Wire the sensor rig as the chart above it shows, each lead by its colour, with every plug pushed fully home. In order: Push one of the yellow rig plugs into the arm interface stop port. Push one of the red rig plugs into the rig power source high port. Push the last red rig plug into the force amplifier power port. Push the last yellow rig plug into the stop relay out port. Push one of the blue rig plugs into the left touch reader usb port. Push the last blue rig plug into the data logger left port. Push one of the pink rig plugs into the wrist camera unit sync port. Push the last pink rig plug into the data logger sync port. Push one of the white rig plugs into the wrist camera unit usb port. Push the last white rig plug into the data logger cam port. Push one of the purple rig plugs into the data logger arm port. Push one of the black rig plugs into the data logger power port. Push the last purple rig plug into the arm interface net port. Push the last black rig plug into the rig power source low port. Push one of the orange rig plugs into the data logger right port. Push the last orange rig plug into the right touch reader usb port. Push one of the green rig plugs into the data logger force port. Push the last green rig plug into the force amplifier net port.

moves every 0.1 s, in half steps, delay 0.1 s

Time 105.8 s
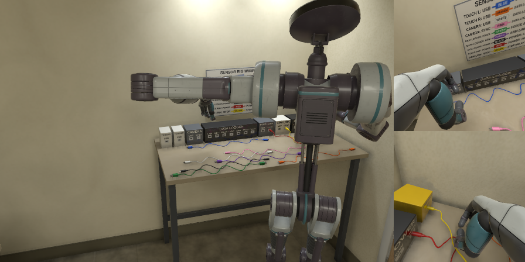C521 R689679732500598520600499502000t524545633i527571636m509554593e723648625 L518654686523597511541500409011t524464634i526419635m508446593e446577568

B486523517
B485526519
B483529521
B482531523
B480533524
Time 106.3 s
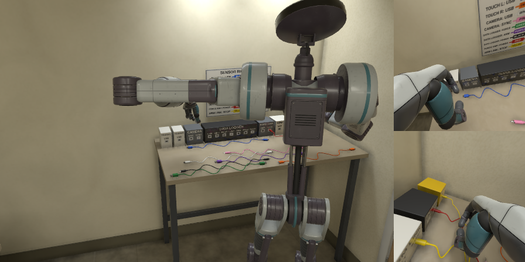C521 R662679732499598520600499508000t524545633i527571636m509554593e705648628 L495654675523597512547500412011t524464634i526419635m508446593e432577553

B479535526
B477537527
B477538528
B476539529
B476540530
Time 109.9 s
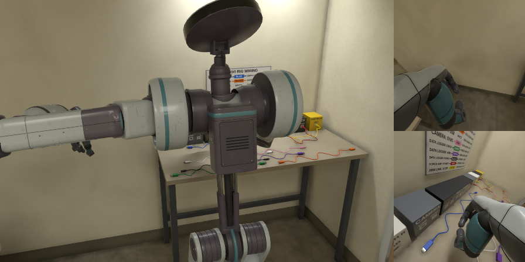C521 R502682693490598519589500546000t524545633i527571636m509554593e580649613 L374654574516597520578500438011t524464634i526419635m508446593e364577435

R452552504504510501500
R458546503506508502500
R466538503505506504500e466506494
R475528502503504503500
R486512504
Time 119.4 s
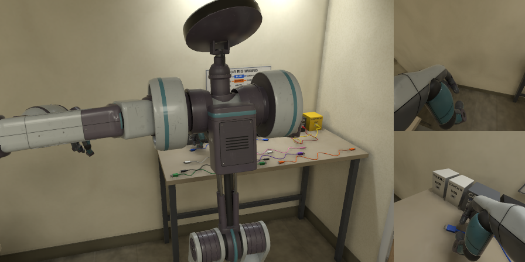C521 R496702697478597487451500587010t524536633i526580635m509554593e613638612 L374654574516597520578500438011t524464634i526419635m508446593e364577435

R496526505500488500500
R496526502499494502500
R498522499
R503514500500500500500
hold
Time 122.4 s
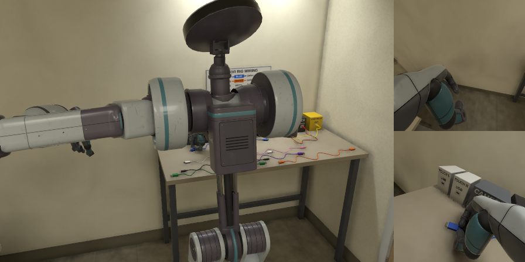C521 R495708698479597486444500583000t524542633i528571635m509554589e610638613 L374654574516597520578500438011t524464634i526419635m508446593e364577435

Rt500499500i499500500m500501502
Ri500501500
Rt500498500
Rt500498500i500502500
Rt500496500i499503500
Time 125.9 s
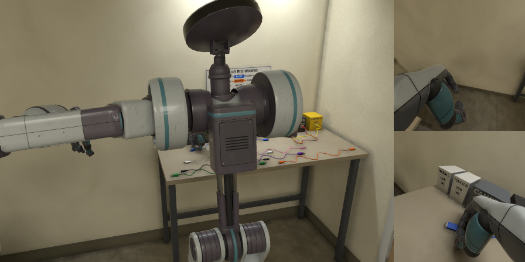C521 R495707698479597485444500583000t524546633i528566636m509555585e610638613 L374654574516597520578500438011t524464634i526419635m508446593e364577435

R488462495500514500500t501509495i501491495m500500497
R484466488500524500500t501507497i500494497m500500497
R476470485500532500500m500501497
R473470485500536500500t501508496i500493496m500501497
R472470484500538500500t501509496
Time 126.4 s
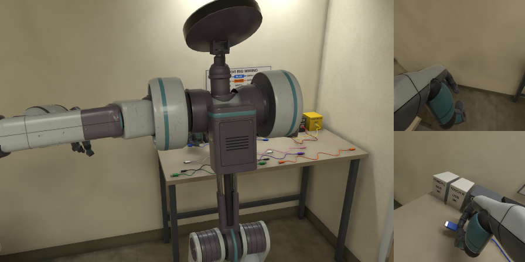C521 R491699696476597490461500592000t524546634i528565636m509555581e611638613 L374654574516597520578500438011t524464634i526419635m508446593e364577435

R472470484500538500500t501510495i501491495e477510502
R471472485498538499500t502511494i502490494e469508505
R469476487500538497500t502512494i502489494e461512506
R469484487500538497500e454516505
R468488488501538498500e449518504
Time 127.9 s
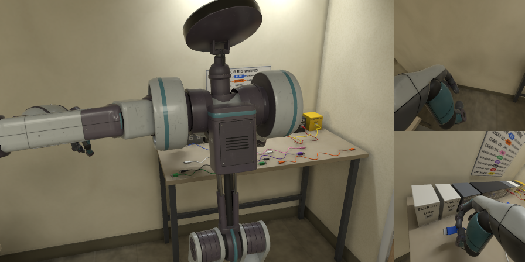C521 R469690689479596515559500581000t522549634i534562635m509556579e573649613 L374654574516597520578500438011t524464634i526419635m508446593e364577435

R467508493498540499500
R467508493498540499500
R468506494500538497500e414490492
R467504495500538497500e414484492
R469502497501538498500e414480489
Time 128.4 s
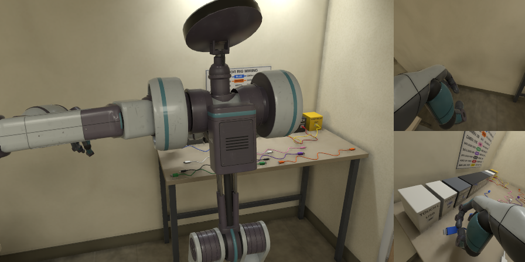C521 R462691688485597521583500556000t522549634i534562635m509556579e552649610 L374654574516597520578500438011t524464634i526419635m508446593e364577435

R468502494500536500500e419472493
R471500496501534498500e431462501
R477500499500530497500e439458506
R483504498498522499500e452466504
R487498500500516500500e465472501
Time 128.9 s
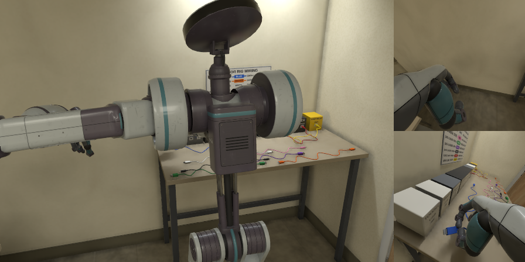C521 R455692687493597525596500529000t522549634i534562635m509556579e533642610 L374654574516597520578500438011t524464634i526419635m508446593e364577435

R493498499500510500500
hold
hold
hold
hold
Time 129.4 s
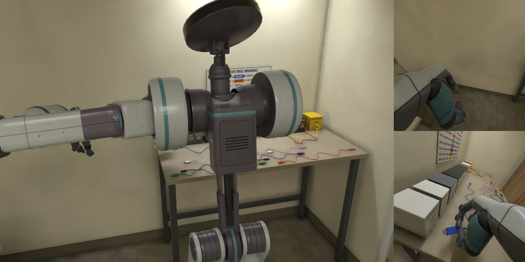C521 R454692687494597525597500523000t522549634i534562635m509556579e528638610 L374654574516597520578500438011t524464634i526419635m508446593e364577435

hold
hold
R508512494e516502506
R517528486i496492495e531504510
R527542481e542506515
R527544478t504510495i496493495e542502515
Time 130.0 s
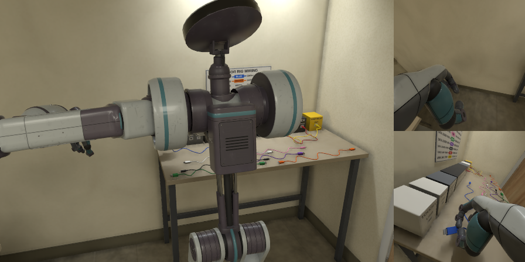C521 R456696685494597526597500523000t522549634i534563635m509556579e531638611 L374654574516597520578500438011t524464634i526419635m508446593e364577435

R526546482499500502500e536500513
R517542486t504509495i497492495e523506504
R509534492
R504526495
R500512500t506506497i501494496
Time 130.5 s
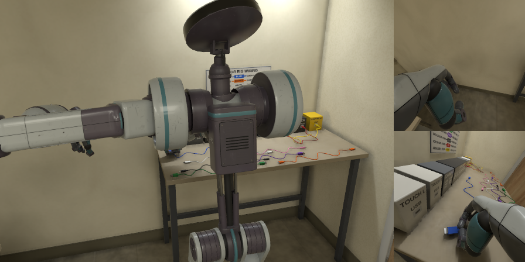C521 R461706681494597525597500523000t519549633i528564636m509556579e538640612 L374654574516597520578500438011t524464634i526419635m508446593e364577435

Rt506504498i501496497
Rm500500501
Ri500496498m500500502
hold
Rt505501499i499501499m500499504
Rt504494501i498510500m500499508
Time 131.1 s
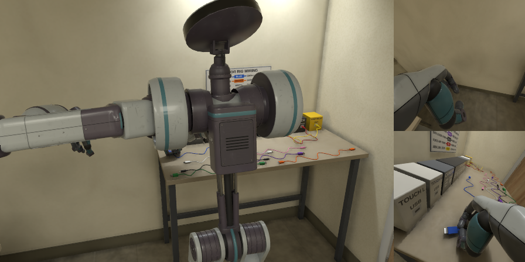C521 R460707682494597525597500523000t519548633i528564635m509556581e538641612 L374654574516597520578500438011t524464634i526419635m508446593e364577435

Rt504489502i498516500m500498510
Rt503488502i498515500m500498506
Rt502489502m500499504
Rt502492500i500503500m500501503
Rt501494500i500500501
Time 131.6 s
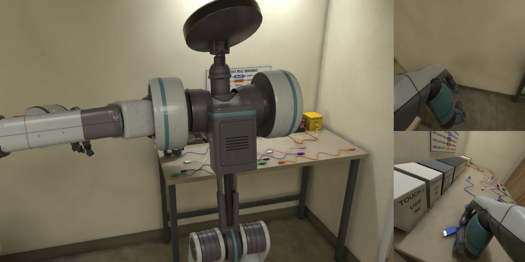C521 R460707681494597525597500523009t524538634i526580635m509553591e538641612 L374654574516597520578500438011t524464634i526419635m508446593e364577435

hold
Rt500498500
hold
Rt499500500i500499500
Rt499504499i500496499m500500498
Rt500505498i501495498m500499496
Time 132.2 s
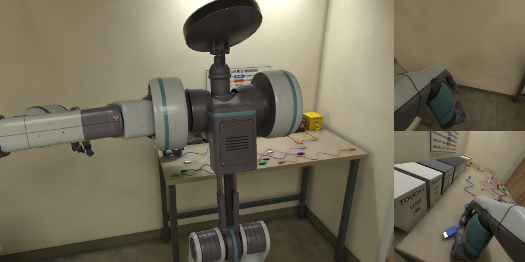C521 R460707681494597525597500523015t525532633i526580635m509554593e538641612 L374654574516597520578500438011t524464634i526419635m508446593e364577435

R500498500t500505499
R500488500t500501501i500503501m500500502
R500476500500496500500
R501476498500488500500i499504501
R505484497500480500500
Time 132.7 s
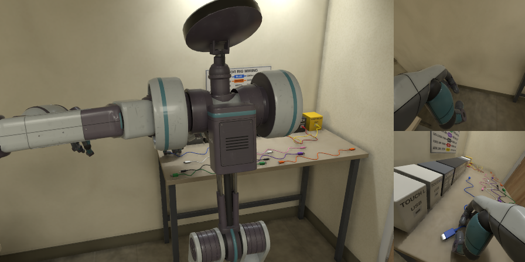C521 R460705681493597525597500524009t524537633i527579635m509554592e539640613 L374654574516597520578500438011t524464634i526419635m508446593e364577435

R505490497500474500500
R505490497500468500500e551494517
R507490495500466500500e555490519
R507490495500464500500
R507492492499464502500
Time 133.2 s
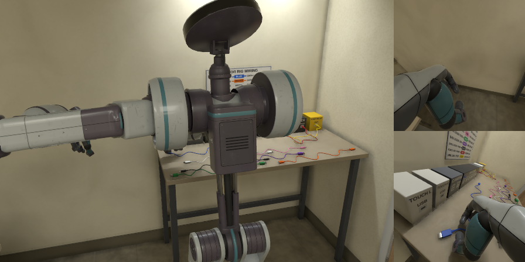C521 R461701680488596523588500547011t524536634i526580635m509554593e551639616 L374654574516597520578500438011t524464634i526419635m508446593e364577435

R507492492499464502500
R507490495499466502500
R505490497499466502500
R505492497499470502500e545484512
R504494495500474500500
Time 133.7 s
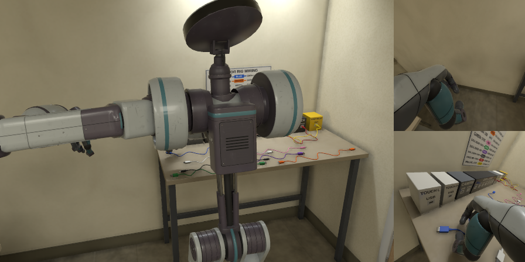C521 R463699679482597518570500572011t524536634i526580635m509554593e565637619 L374654574516597520578500438011t524464634i526419635m508446593e364577435

R503494497500480500500
R503498497499484502500
hold
R502498501
R500500500500500500500
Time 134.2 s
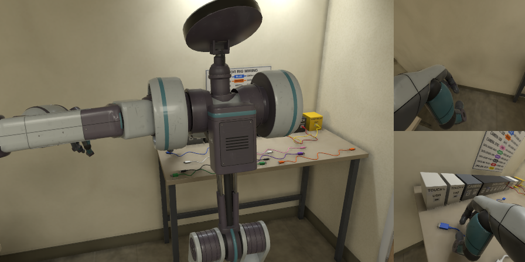C521 R463698678479597515557500582011t524536634i526580635m509554593e572635621 L374654574516597520578500438011t524464634i526419635m508446593e364577435

hold
R500500500
hold
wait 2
R496506507500494500500
R490512515500486500500
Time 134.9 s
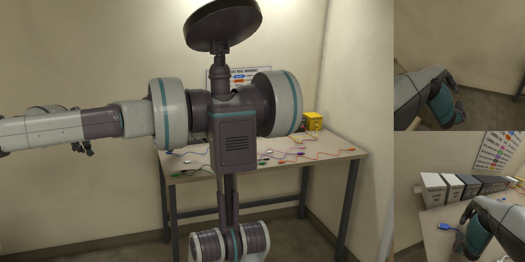C521 R463698678479597515557500582011t524536634i526580635m509554593e572635621 L374654574516597520578500438011t524464634i526419635m508446593e364577435

R486518522500480500500
R485520527500478500500
R488526524500480500500e500496503
R490530518502484501500e502500501
R493530508
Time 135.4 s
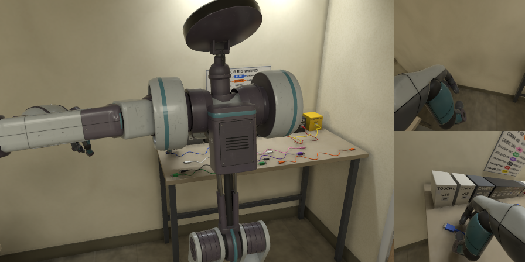C521 R460702683477597511543500590011t524536634i526580635m509554593e571634621 L374654574516597520578500438011t524464634i526419635m508446593e364577435

R499526502
R500514500
hold
R500502500500500500500
R500502500
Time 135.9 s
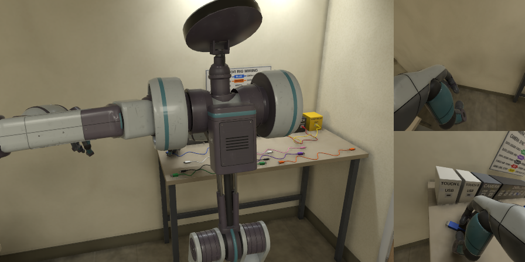C521 R459707684476597510540500592010t524537633i526580635m509554593e571636621 L374654574516597520578500438011t524464634i526419635m508446593e364577435

Rt499503500i500499500
Rt500506500i501495500
R499500502
Rt500503500i501495500
R499498502i500495500
Rt500501500i500495500
Rt500502500i500495500
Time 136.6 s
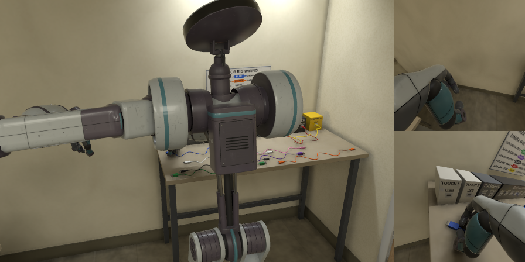C521 R459707684476597510540500592002t524542633i527574635m509554593e571636621 L374654574516597520578500438011t524464634i526419635m508446593e364577435

Rt500503500i501495500
Rt500501499i500498499m500500499
Rt500506497i501495497m500500497
Rt501510495i502491494m500499496
Rt501511495i502490494m500499496
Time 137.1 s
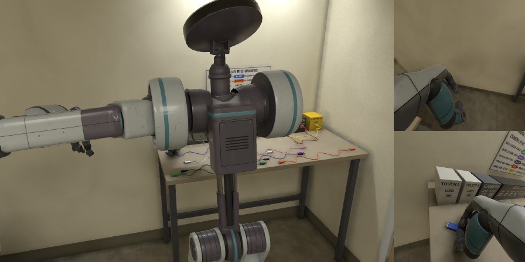C521 R459707684476597510540500592000t524542633i527571636m509554592e571636621 L374654574516597520578500438011t524464634i526419635m508446593e364577435

Rt502510496i502491496m500500496
Rt501508497m500500496
R500494500i501492496m500500496
R500480500500502500500t501509496i501491496m500500496
R497470500500508500500t501510495m500500496
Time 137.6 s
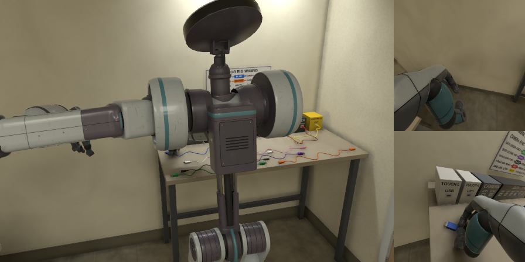C521 R459707684476597510540500592000t524547632i528567634m509554586e571636621 L374654574516597520578500438011t524464634i526419635m508446593e364577435

R496470502500518500500
R493480502500528500500i502490495m500500497e463494500
R490486502498534499500e452496498
R489484504498536499500i502489494m500501498e444498497
R490486502498538499500e443502493
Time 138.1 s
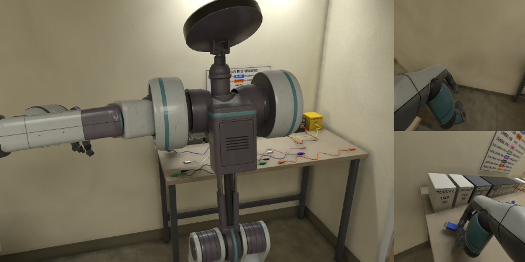C521 R458700685478596514555500583000t524547632i528566635m509554581e565634621 L374654574516597520578500438011t524464634i526419635m508446593e364577435

R492484503501538498500e441500492
R490484502501538498500t502510495m500501499e440498490
R490486502501538498500e437498491
R490486502500538497500e437496488
R490484502500538497500e437492488
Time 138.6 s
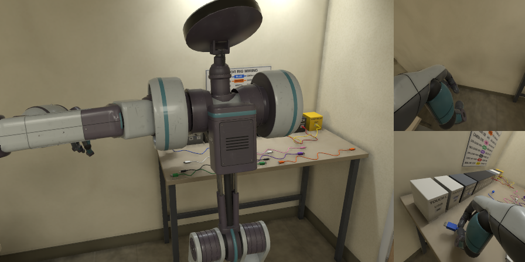C521 R456697686484596521580501560000t524547633i528566635m509555579e551635619 L374654574516597520578500438011t524464634i526419635m508446593e364577435

R490484502501536498500e437490488
R490488502501534498500e441484489
R492488503500530500500e447472494
R493488505500526500500e456468499
R496492505498520499500e466472500
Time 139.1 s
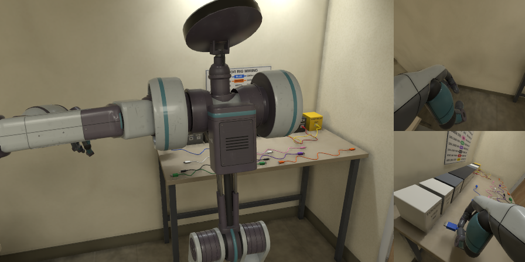C521 R454693687491597524594501533000t524547633i528566636m509556579e536631616 L374654574516597520578500438011t524464634i526419635m508446593e364577435

R497496500498514499500e474482499
hold
R500498500
hold
hold
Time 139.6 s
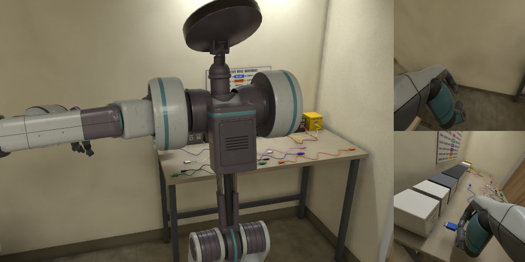C521 R453692687494597525597500523000t524547633i528566636m509556579e531627616 L374654574516597520578500438011t524464634i526419635m508446593e364577435

hold
hold
hold
R499506507502500494500
R497510516505500488500e462482491
R495514522504500483500e444472486
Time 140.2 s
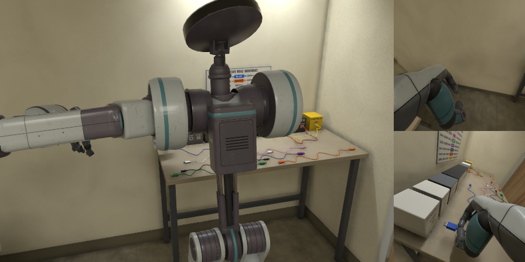C521 R454692688495597525597499523000t524547633i528566636m509556579e530627616 L374654574516597520578500438011t524464634i526419635m508446593e364577435

R495512525504500483500e432474478
R495516525504500483500e428486467
R497510521505500485500t502510496i503489492
R496506517502500491500
R497500516
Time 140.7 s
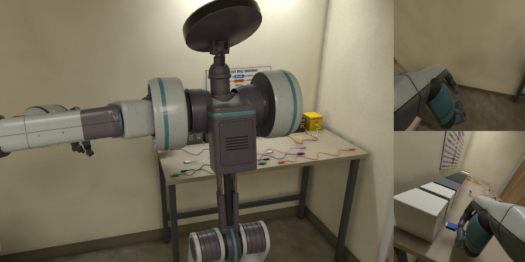C521 R453696693509596528596484523000t524547632i529567636m509556579e513622610 L374654574516597520578500438011t524464634i526419635m508446593e364577435

R498498511
R500502503501500498500
Rt502508496i495495498
hold
hold
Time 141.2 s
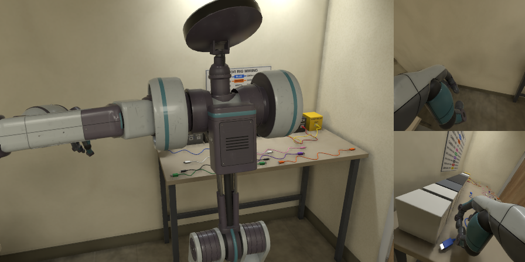C521 R453696696511595529596482523000t523551631i533562633m509556579e507621606 L374654574516597520578500438011t524464634i526419635m508446593e364577435

Rt504509496i500492496
hold
hold
R501490498500498500500t504505497i501496497m500500502
R501478496500496500500t504495500i500507500m500499507
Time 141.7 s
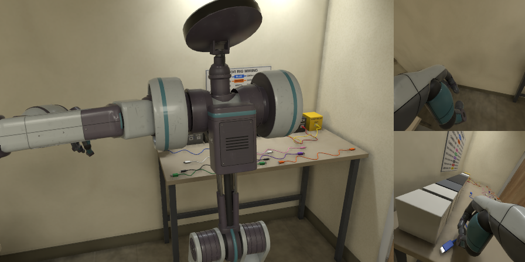C521 R453696696511595529596482523000t521551632i528563634m509556579e508621606 L374654574516597520578500438011t524464634i526419635m508446593e364577435

R504478493499490502500t502486502i498517501m500499511
R506490487498480506500t502484503i498518502m499501509
R509502481498470506500t500489501m499500507
R510506479496466507500m500500504
R509508484495464506500i500501500m500499503
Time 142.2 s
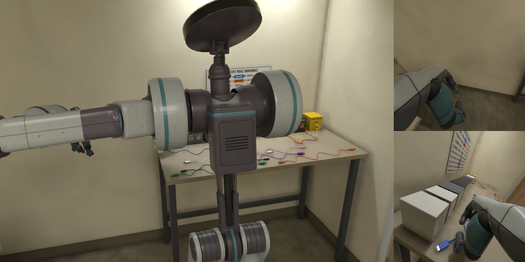C521 R453693693505595530592484535012t523536634i526581635m508555590e525622616 L374654574516597520578500438011t524464634i526419635m508446593e364577435

R506508490495464506500t501500500i500499500e585500531
R504510493495462506500e577496527
R504510498493462508500e574496521
R505508504493462508500t500501500e569496518
R503508505493464508500e565496514
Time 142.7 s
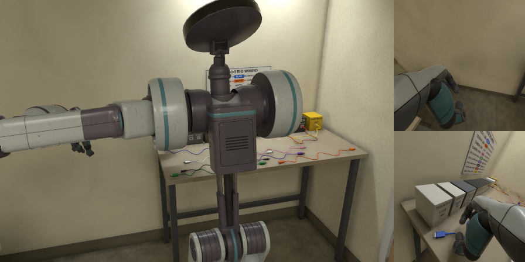C521 R454695690491596525576490564012t524535633i526581635m508554593e545623623 L374654574516597520578500438011t524464634i526419635m508446593e364577435

R503510505495464506500e560496512
R501508508495464506500
R501506511495466506500
R501506511495472506500
R501504508496476505500
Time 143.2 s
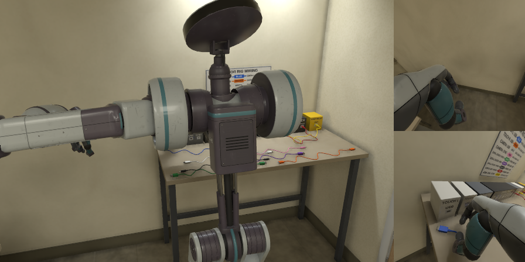C521 R454697691480597516553497585011t524536633i526581635m508554593e559622626 L374654574516597520578500438011t524464634i526419635m508446593e364577435

R501502508497482503500
R500502506499488502500
hold
hold
hold
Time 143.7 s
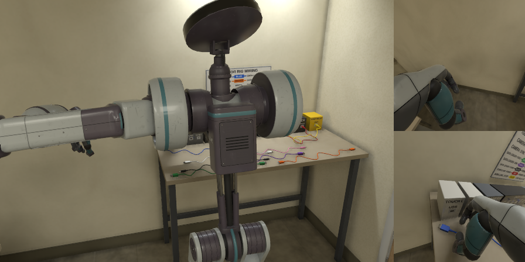C521 R454698693477597511540499591011t524536633i526581635m508554593e564622627 L374654574516597520578500438011t524464634i526419635m508446593e364577435

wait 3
R500486497500498500500
R498474496503496497500e505480507
R497472492509490492500e503474508
R495484488515482486500
R494496482518478482500
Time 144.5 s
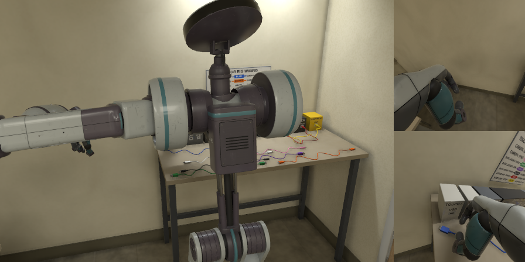C521 R454693692478597513537496593011t524536633i526581635m508554593e565619628 L374653574516597520578500438011t524464634i526419635m508446593e364577435

R492496485521476481500
R489498488523474483500
R489500491524474484500
R488500495526474485500e499486504
R489500498526474488500e499486504
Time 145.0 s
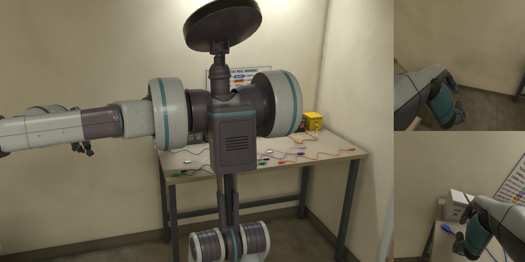C521 R452693689489595528514473595011t524536633i526581635m508554593e565616629 L374654574516597520578500438011t524464634i526419635m508446593e364577435

R489498501526474488500e503488503
R489500504526474491500e504494501
R488500505524476494500
R490502505521480494500
R493500505517484496500
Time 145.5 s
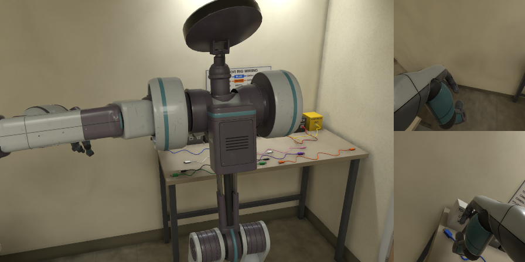C521 R449692690489587547490452587011t524536633i526581635m508554593e565613629 L374654574516597520578500438011t524464634i526419635m508446593e364577435

R493500505513488498500
hold
R499500502503498500500
hold
hold
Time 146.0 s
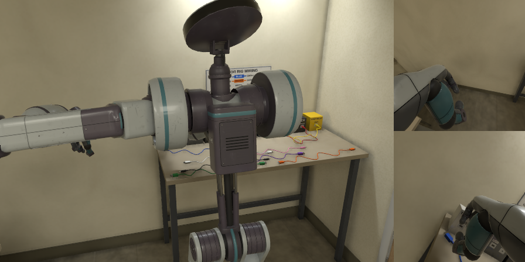C521 R448692692487583555481444581011t524536633i526581635m508554593e565614629 L374654574516597520578500438011t524464634i526419635m508446593e364577435

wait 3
Rt505502501i499504502m500500501
Rt531517503i499521511m499500518
Rt553538494i501561506m497536555
Rt555558477i504583487m497600553
Rt530568461i509566479m499625517
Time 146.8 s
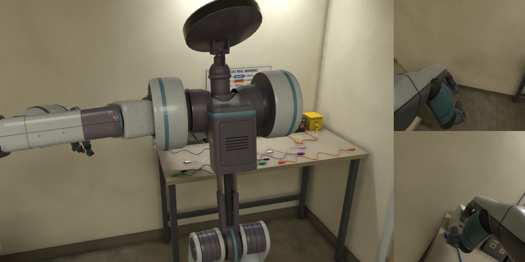C521 R448692692487583555481444581010t553550637i525605646m507556616e565614629 L374654574516597520578500438011t524464634i526419635m508446593e364577435

Rt496560461i509543480m501596483
Ri507540474m502553475
Rt486515491i501517489m501542478
Rt496494505i493475519m499515494
Rt495474514i490433535m499458493
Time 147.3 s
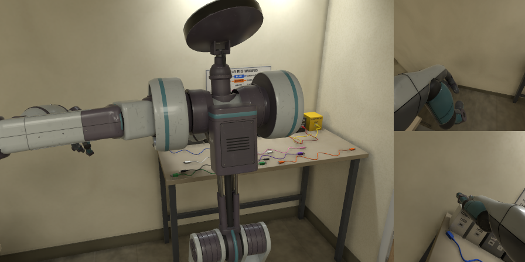C521 R448692688487582555482443580008t574627592i533673624m506637657e565615629 L374653573516596521578501438011t524464634i526419635m508446593e364577434

Rt483456515i495403525m501426462
Rt467445505i500417509m502426443
Rt466452496i502437503m504459449
Rt475469493i503452497
Rt489487495i500492498m500497491
